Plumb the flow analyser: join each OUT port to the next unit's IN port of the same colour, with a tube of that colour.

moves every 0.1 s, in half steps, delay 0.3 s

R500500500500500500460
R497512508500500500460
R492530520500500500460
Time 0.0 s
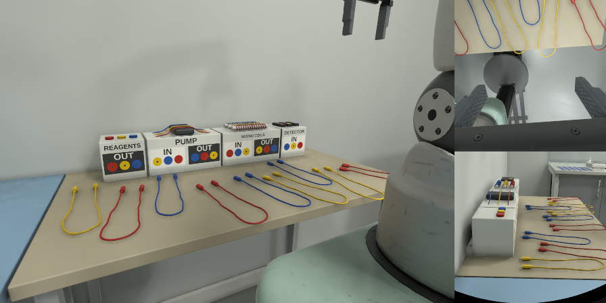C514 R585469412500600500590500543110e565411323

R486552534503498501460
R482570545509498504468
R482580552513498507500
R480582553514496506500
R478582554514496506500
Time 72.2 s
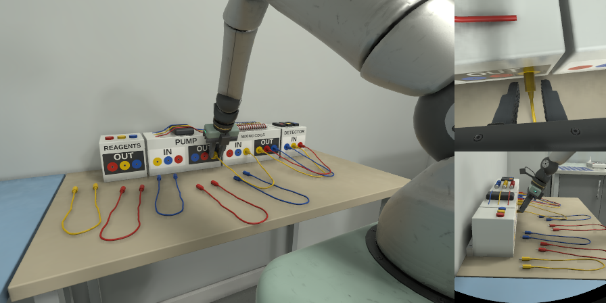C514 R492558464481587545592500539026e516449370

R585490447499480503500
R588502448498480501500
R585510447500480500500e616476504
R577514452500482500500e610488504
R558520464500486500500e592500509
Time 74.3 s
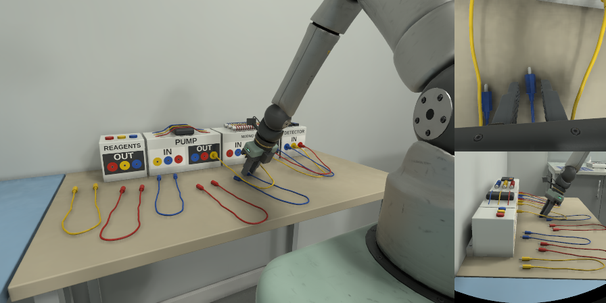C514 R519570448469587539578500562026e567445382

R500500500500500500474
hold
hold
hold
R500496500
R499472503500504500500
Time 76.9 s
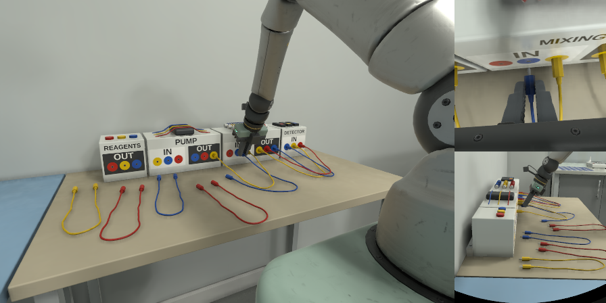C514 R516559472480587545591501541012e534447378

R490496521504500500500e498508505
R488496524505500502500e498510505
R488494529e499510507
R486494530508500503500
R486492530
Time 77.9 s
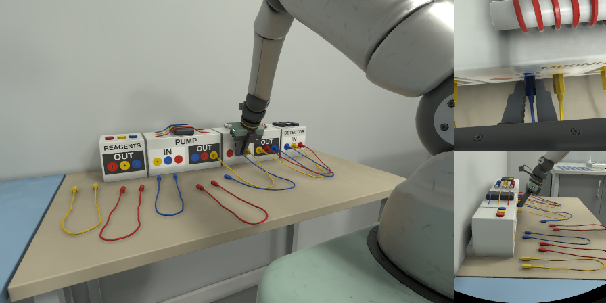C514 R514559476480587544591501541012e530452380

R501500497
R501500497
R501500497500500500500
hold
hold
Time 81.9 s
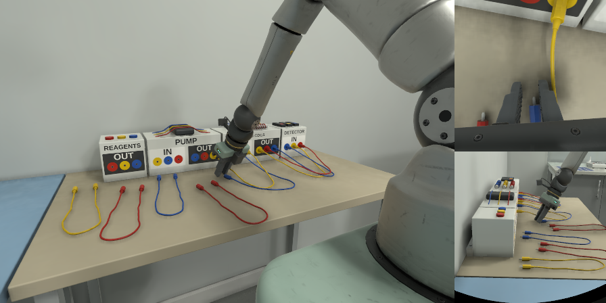C514 R497570446467587537575500566020e548446381

R514502484
R519502479
R517502480
R509500491
R502500499
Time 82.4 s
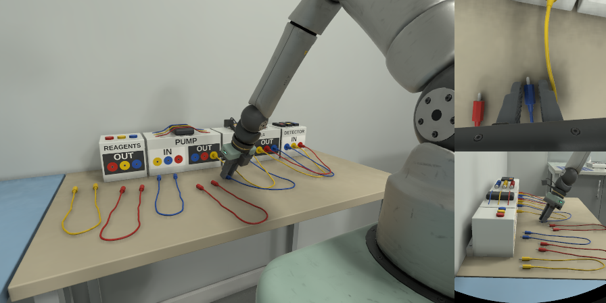C514 R502570441467586538575500566020e559445382

hold
hold
R495500503
R490500507
hold
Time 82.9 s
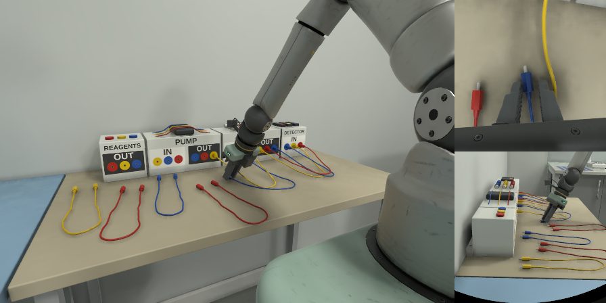C514 R503570439467587537575500566020e561445382

R499500503
hold
hold
hold
hold
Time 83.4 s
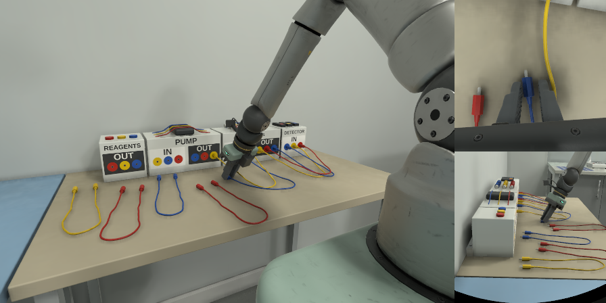C514 R502570440467587537575500566020e559445382

R500500500500500500480
hold
hold
hold
R500492500
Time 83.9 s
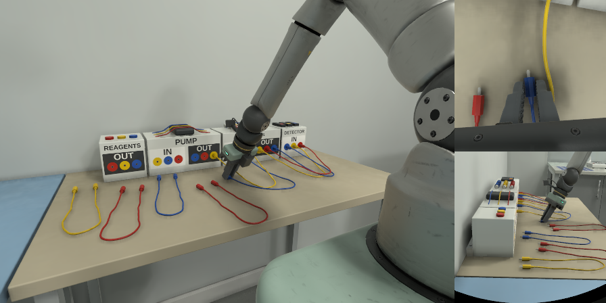C514 R502570440467587537575500566013e559445382

R498468501500504500500
R492448502500508500500
R481436503499514498500
R470430507499518498500e379452416
R446440512502520499500e386478426
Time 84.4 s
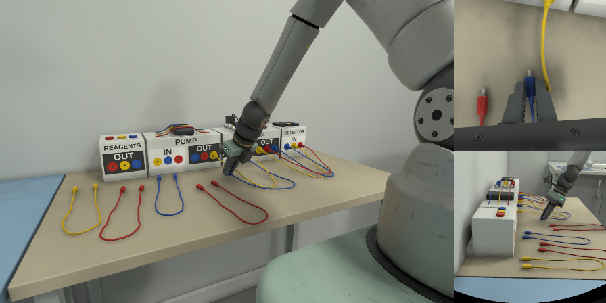C514 R501564441467586538577501564012e552439377

R430466518500520500500e384506445
R416496520500522500500e383530461
R418522519502522499500
R443538516502516499500
R471538510500508500500
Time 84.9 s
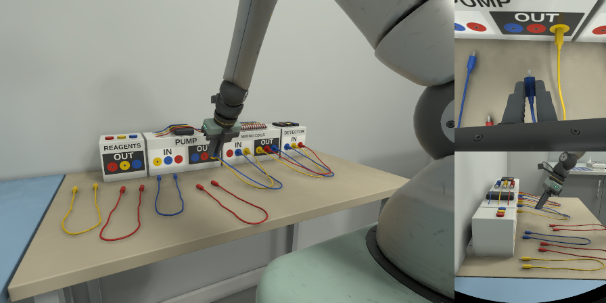C514 R488551444474587542586501550012e526434361

R494524505500504500500
hold
R499500498
hold
R499502503
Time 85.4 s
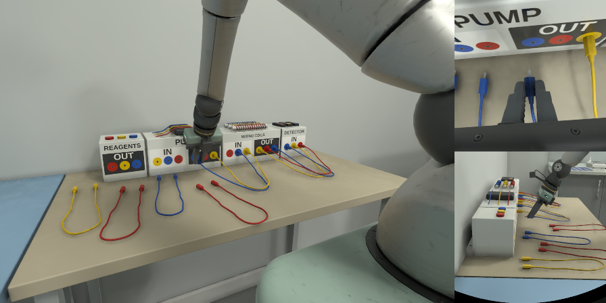C514 R477559447480587545591500541012e508445358

R499500521
R497500542
R494500541
R492500529
R492498520
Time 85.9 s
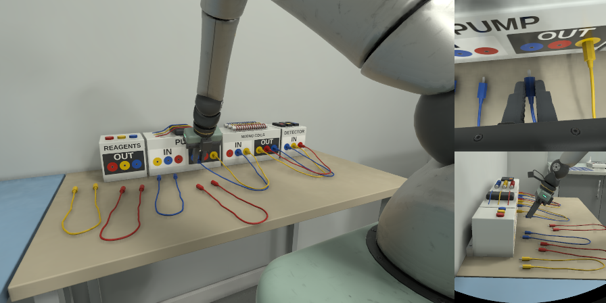C514 R477559451480587545591500541012e507448360

R491498518501500502500
R493498517503500501500
R492496520504500503500
R490496525
R488494529506500504500
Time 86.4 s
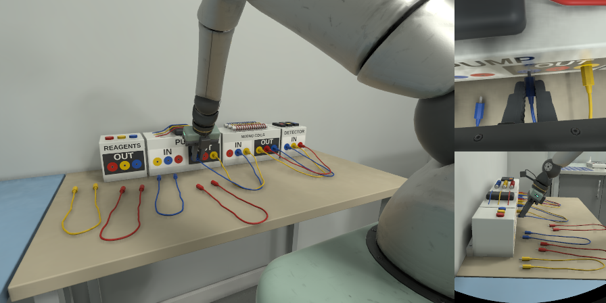C514 R475559456480587545591500541012e505451362

R485494532
R484494535511500503500
R487494531
hold
R492494520508500503500
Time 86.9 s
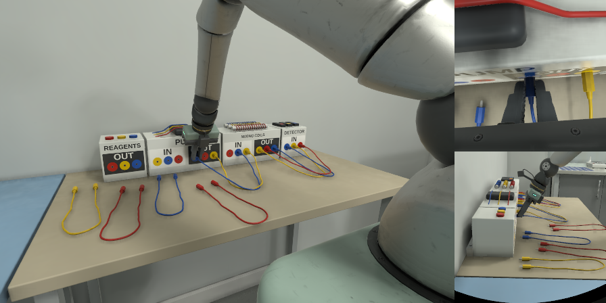C514 R474559458479587544591501541012e505453363

R496496509505500502500
R499498503503500501500
R501500497
hold
R501500497
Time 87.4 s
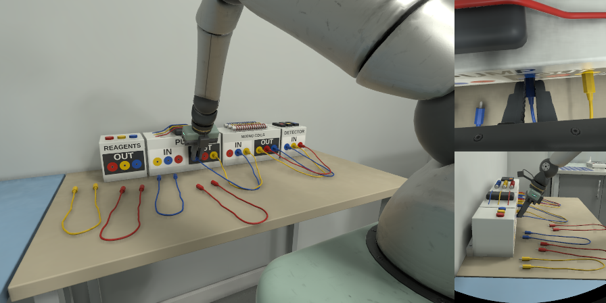C514 R474559458480587544591500541012e505453363

hold
hold
R501500497499500498514
hold
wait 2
R502492495
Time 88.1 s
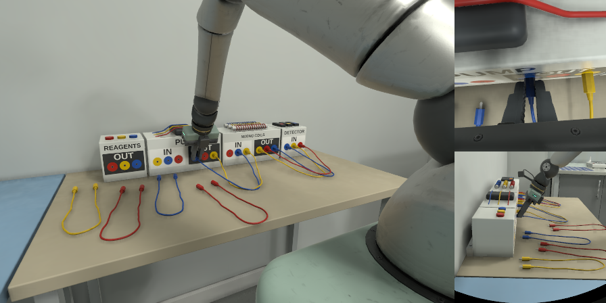C514 R474559458480587545591500541026e505452363

R506474486
R514460470500498500500
R527458448500494500500
R538468433500490500500
R543484426500488500500
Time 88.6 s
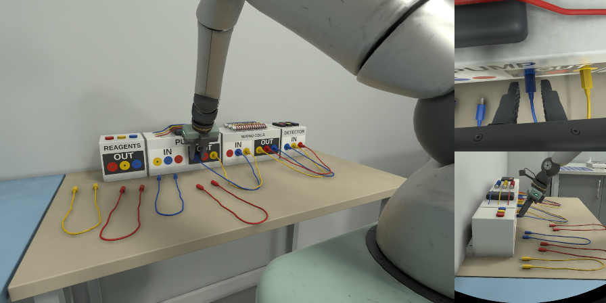C514 R475556456480587545591500541026e507447360

R546498423500488500500
R548502422498490501500
R548508422498490501500
R546514423499488498500
R541516432499490498500
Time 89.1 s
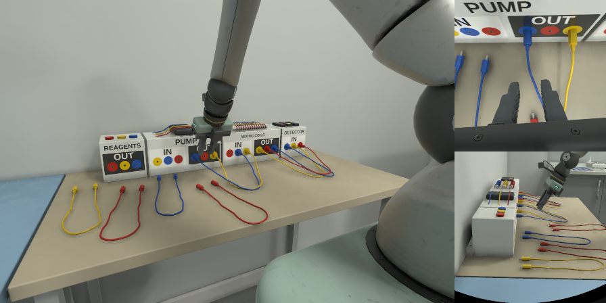C514 R487550436475587543587500550026e527430355

R528516450498492501500
R515514472498494501500
R505508488
hold
hold
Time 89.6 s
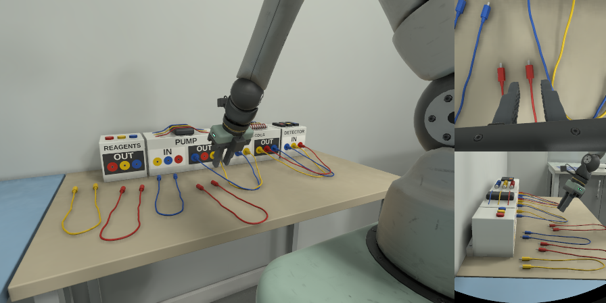C514 R498554419472587541582500557026e547426359

R493524513501500502494
R485548523
R481562532
R477560530e496556563
R484546522502502499500e499544547
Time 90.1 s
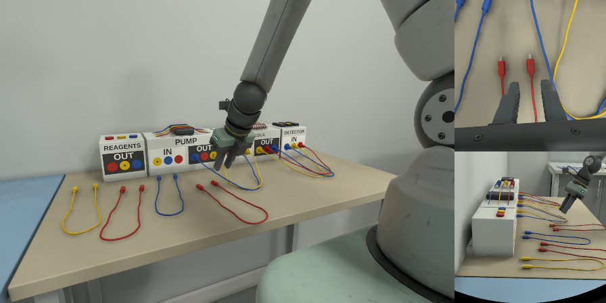C514 R497556419471587541581500558024e548428362

R493526513e499526525
R496510505501500502500e498510510
Re499502503
hold
hold
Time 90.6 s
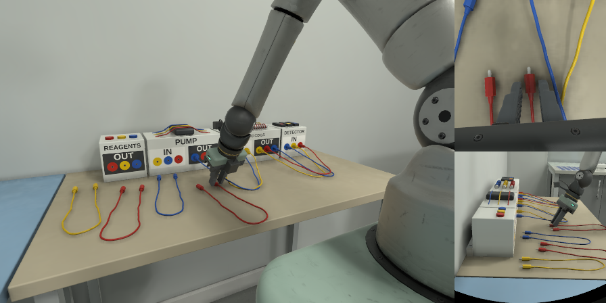C514 R492570426471587541582500557020e546440376

R500500500500500500480
hold
hold
hold
R500488500
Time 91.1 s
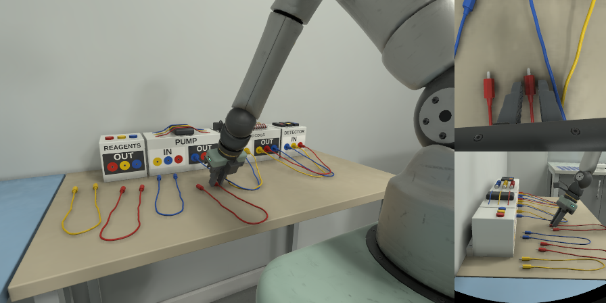C514 R492570426471586541582500557012e546440376

R500466500
R499444498
R502428499499504498500
R508430516499508498500
R520448544500510500500
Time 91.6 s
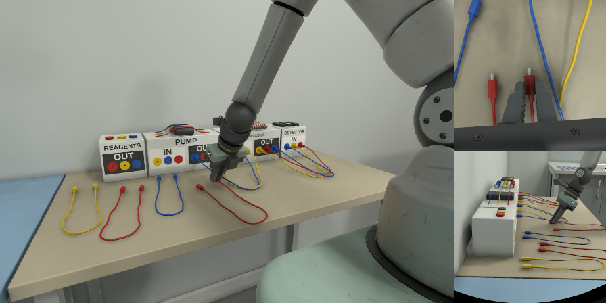C514 R492565426471586541582500557012e546438374

R534472566500510500500
R537486573500510500500
R536496576502510499500
R540504578502510499500
R536514576500510500500e491532536
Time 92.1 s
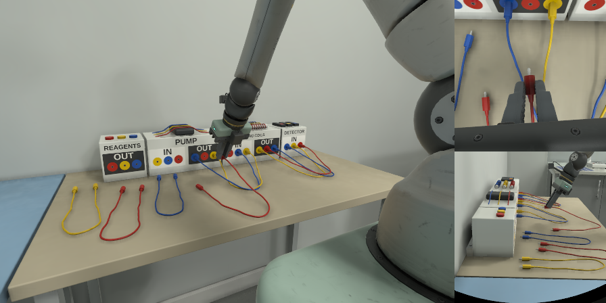C514 R499551438475587543587500550012e536430361

R535526572500510500500e492540542
R525534557502508499500e496538540
R513534534503506501500e504530534
R505524515
R502510504
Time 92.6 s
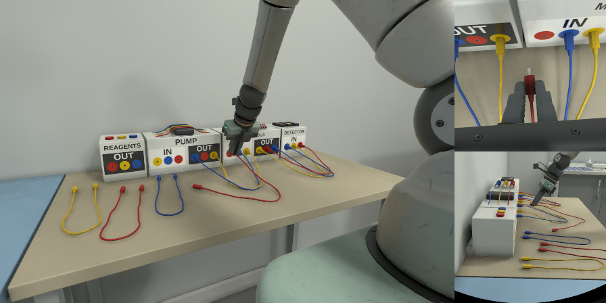C514 R508555457479587545590500543012e534437369

hold
R499500498
hold
R498500514
R496500540498500501500
